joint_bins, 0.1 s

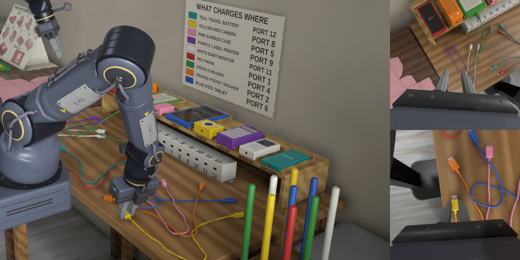R joints 74 37 38 133 -52 25 -78, 261 -273 15, 3 38 -93, 100 -7 0, 16. L joints 15 14 -21 88 9 61 -76, 450 437 262, 28 -20 -94, -58 -81 0, 30. Torso joints 539. Base. Camera -403 -1260 696, 62 70 -35, 76 -65 5

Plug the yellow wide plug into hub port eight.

127 121 134 130 137 128 134 0 128 128 128 128 128 128 128 71 128 128 128 128
